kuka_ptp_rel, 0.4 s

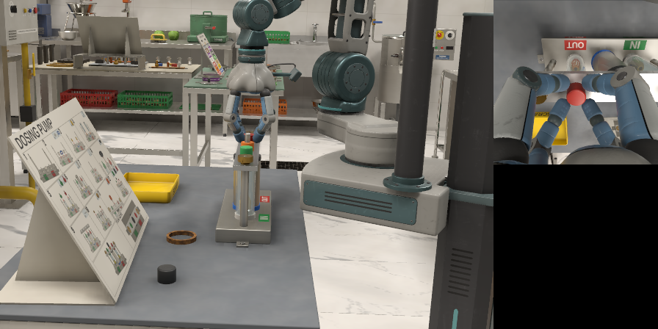R joints 38 -94 -12 135 0 57 -17, 324 98 181, 0 0 -100, 28 96 0, 31, tips 0 -24 157, 24 0 156, 0 26 157, -25 0 157. Torso joints 594. Base. Camera -407 1343 463, 49 -84 -24, -86 -51 3

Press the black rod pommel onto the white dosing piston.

PTP_REL {A1 -0.85, A2 2.44, A3 -1.22, A4 -6.19, A5 -0.13, A6 7.43, A7 -1.44}
GRIP(38.6)
SET_thumb({thumb_x 0.0, thumb_y -4.8, thumb_z 0.2})
SET_index({index_x 4.9, index_y 0.0, index_z 0.6})
SET_middle({middle_x 0.0, middle_y 5.6, middle_z -1.0})
SET_ring({ring_x -5.2, ring_y 0.0, ring_z 0.2})
